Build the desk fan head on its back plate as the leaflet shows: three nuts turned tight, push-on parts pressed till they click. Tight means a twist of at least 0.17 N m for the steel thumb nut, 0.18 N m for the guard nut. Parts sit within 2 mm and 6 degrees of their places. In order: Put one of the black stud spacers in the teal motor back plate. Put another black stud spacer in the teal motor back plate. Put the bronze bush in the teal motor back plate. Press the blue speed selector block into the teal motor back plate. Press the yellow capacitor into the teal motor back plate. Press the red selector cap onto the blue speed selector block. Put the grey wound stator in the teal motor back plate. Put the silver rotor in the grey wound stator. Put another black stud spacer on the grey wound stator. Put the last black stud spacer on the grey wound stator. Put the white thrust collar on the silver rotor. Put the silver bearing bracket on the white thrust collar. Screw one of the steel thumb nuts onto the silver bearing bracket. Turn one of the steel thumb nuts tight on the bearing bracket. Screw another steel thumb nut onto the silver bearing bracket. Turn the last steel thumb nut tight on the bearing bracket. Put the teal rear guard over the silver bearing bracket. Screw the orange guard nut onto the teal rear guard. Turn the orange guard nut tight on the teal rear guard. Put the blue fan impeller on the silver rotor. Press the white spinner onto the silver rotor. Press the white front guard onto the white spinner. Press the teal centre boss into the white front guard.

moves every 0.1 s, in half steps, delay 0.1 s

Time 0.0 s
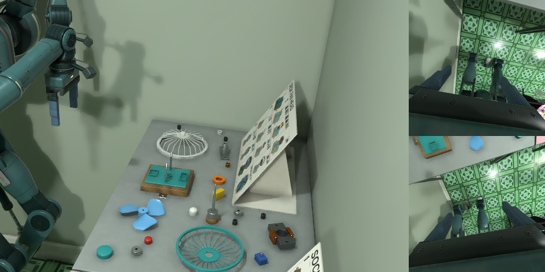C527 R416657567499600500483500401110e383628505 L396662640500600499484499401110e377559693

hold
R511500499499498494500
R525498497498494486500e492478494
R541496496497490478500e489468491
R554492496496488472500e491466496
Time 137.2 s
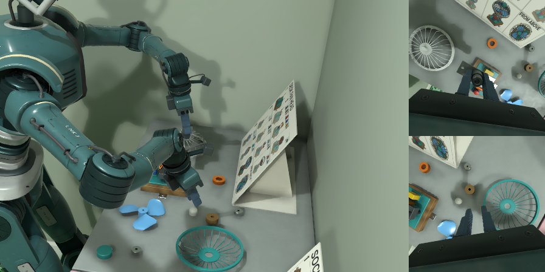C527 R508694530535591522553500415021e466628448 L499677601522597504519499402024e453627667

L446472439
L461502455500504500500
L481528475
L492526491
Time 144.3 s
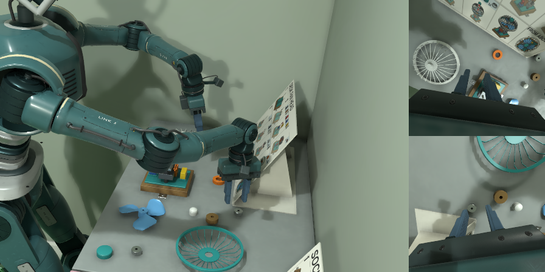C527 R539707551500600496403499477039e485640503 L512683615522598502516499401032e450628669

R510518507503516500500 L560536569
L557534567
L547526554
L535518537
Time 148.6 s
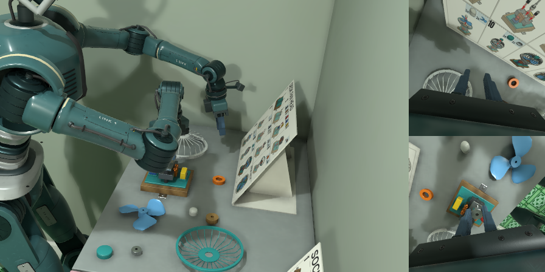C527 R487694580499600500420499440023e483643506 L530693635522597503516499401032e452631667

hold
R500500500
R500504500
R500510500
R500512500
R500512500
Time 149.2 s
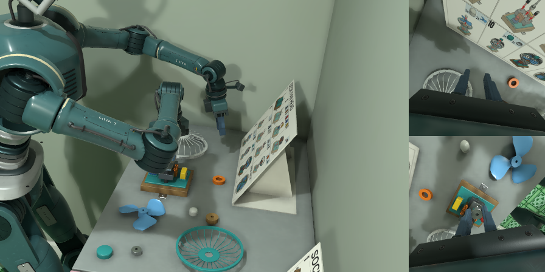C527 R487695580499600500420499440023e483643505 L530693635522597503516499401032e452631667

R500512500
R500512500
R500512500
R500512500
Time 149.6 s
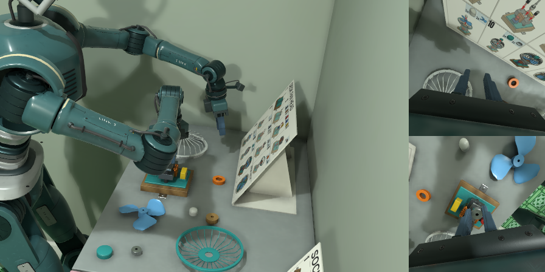C527 R487697580499600500420499440023e483644505 L530693635522597503516499401032e452631667

R500510500
R500508500
hold
L500500500
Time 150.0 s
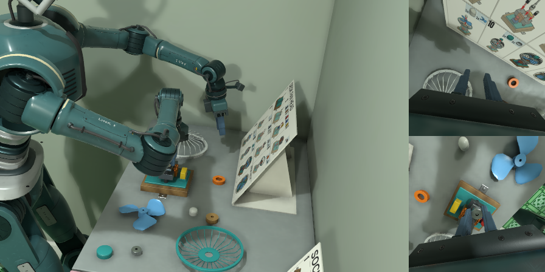C527 R487699579499600500420499440023e483645505 L530692635522597503516499401032e452631667

hold
R500500500
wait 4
R500502500500544500507
R500504500500590500500
R500506500500610500500
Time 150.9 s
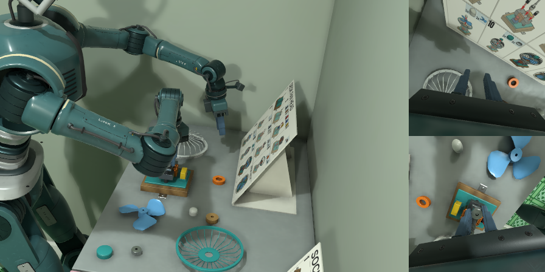C527 R487699579499600500410499457024e482646505 L530692635522597503516499401032e452631667

R500506500500612500500
R502504501499612502500
R503504500499610502500e481534505
R503504500500612500500
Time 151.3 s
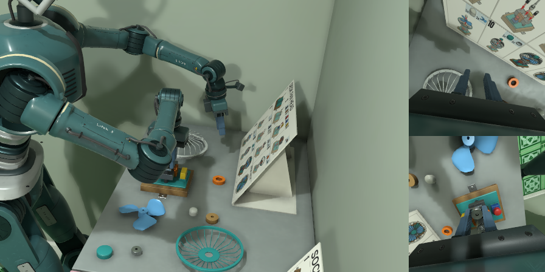C527 R487699579498600500410499544024e479652506 L530692635522597503516499401032e451631667

R503504500498598499515
R503504500498524499505
R503504500500442500500
R503500500501398498500
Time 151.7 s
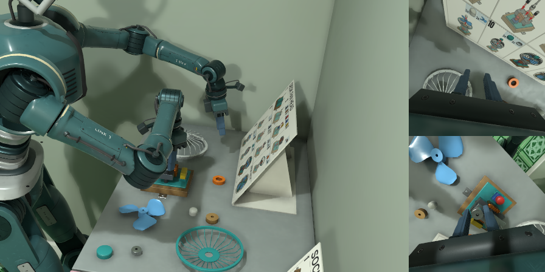C527 R487700580499600499427499568029e477655507 L530693635522597503516499401032e452631667

R500500500501390498500
R500500500500390500500
R500498500502390501500e512478497
R500498500502388501500
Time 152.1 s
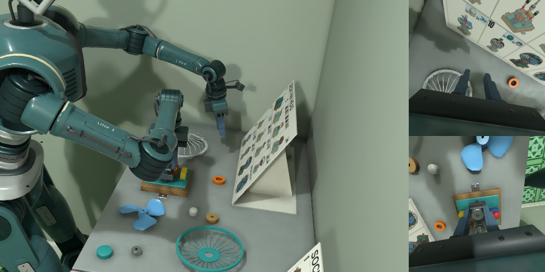C527 R487700579499600500401499485029e481648505 L530693635522597503516499401032e452631667

R500500500500404500492
R500500500500478500500
R500500500500560500500
R500500500500602500500
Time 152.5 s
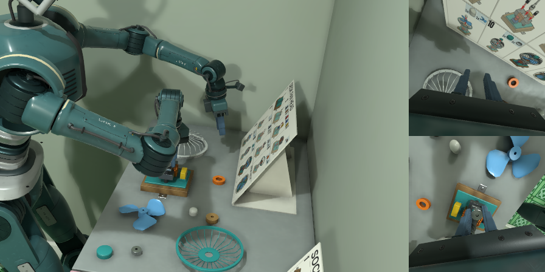C527 R487700579499600500409499458024e482646505 L530692635522597503516499401032e452631667

R500500500500610500500e485530503
R502500501500610500500
R502500501500612500500
R503500500500612500500
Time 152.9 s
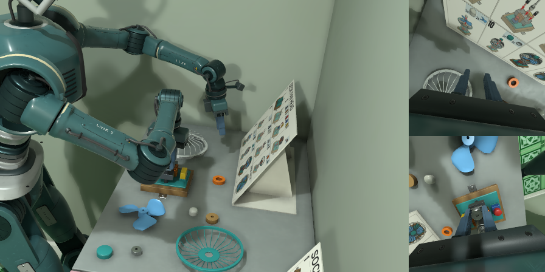C527 R487700579499600500407499536024e480651506 L530692635522597503516499401032e452631667

R503500500500596500505
R503500500500522500500
R503500500500440500500e507488500
R500500500500398500500
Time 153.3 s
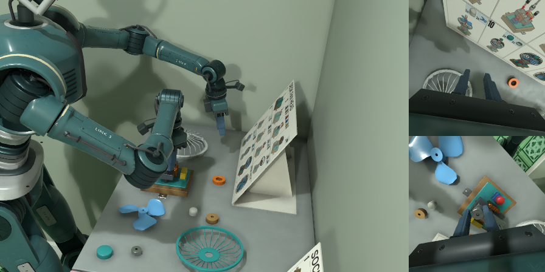C527 R487700579499600500427499568029e478655506 L530692635522597503516499401032e452631667

R500500500500390500500
R500500500501390498500
R500500500501390498500
R500500500500390500500
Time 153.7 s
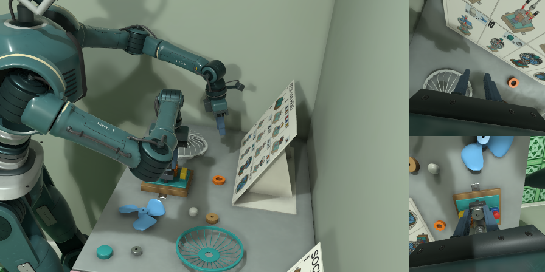C527 R487700579499600500401499485029e481648505 L530693635522597503516499401032e452631667

R500500500500404500492
R500500500500480500500e500500500
R500500500500560500500
R500500500499602502500
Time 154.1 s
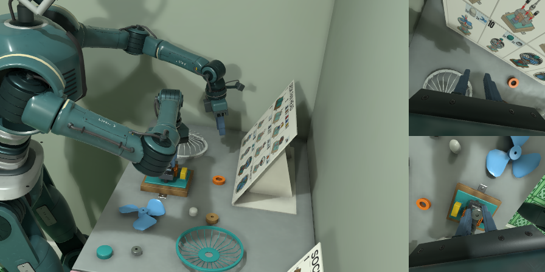C527 R487700579499600500409499458023e482646505 L530692635522597503516499401032e452631667

R500500500500612500500
R502500501500612500500
R503500500500612500500e484532505
R503500500500610500500
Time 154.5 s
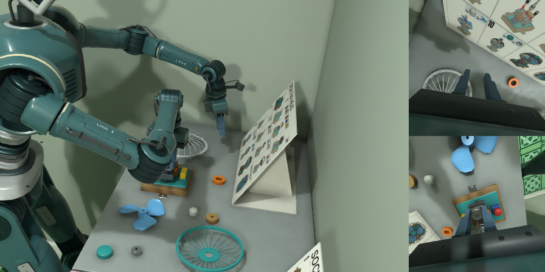C527 R487700579499600500407499536023e480651506 L530692635522597503516499401032e452631667

R503500500500596500505
R503500500500522500500
R503500500500440500500
R500500500500398500500
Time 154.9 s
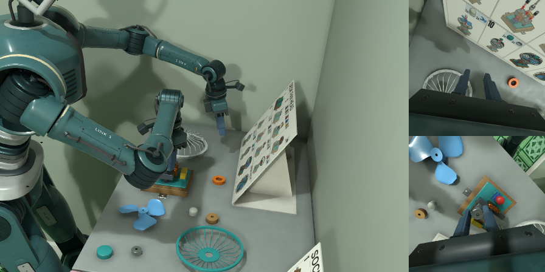C527 R487700579499600500426499568028e478655506 L530692635522597503516499401032e452631667

R500500500500390500500
R500500500501390498500e511476496
R500500500501388498500
R500498500502390501500
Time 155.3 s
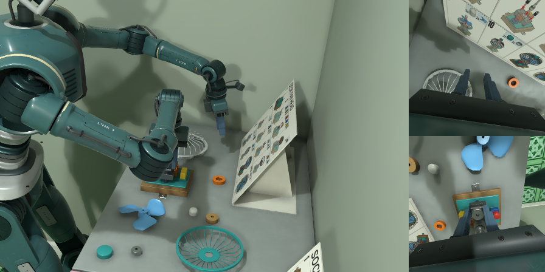C527 R487700579499600500401499485028e481648505 L530692635522597503516499401032e452630667

R500500500500396500500
R500500500500434500500
hold
R500500500500496500500
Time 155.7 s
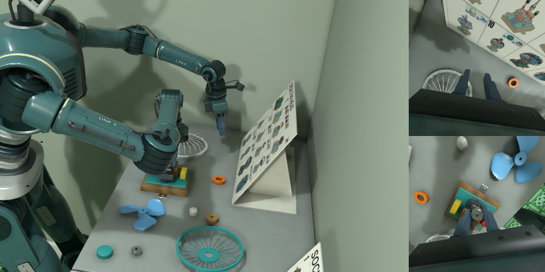C527 R487700580499600500420499440028e483644505 L530693635522597503516499401032e452631667

hold
hold
R500500500500546500492
R500500500499590502500e489526501
R498500499499610502500
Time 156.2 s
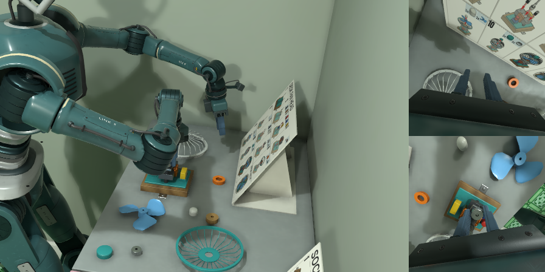C527 R487700580499600500414499449026e483645505 L530692635522597503516499401032e452631667

R502500501500610500500
R502500501500610500500
R502500501500610500500
R503500500500610500500
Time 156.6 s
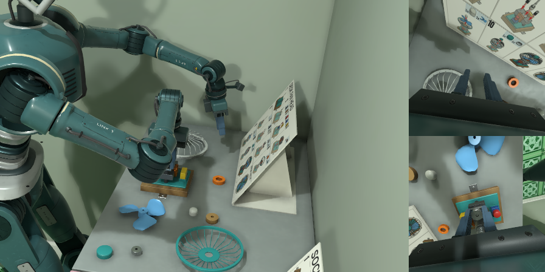C527 R487700579499600500403499526023e480651506 L530692635522597503516499401032e452631667

R504500501500598500505
R504500501498522499500e495510504
R502500501500440500500
R500500500500398500500
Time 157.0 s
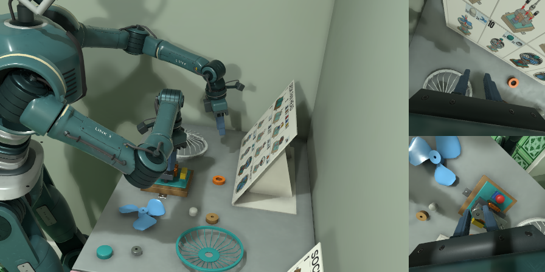C527 R487700579499600500427499568028e478654506 L530693635522597503516499401032e452631667

R500500500501390498500
R500500500500388500500
R500500500500388500500
R500500500502390501500
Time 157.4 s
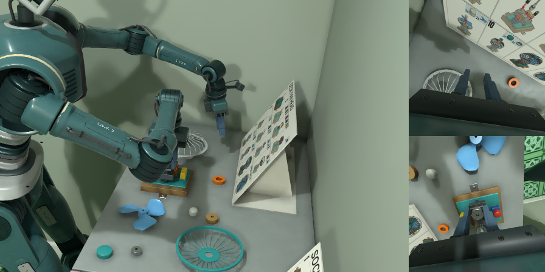C527 R487700580499600499400499495028e482647506 L530692635522597503516499401032e452631667

R500500500502406501492e507484498
R500498500500478500500
R500500500500560500500
R500500500500602500500
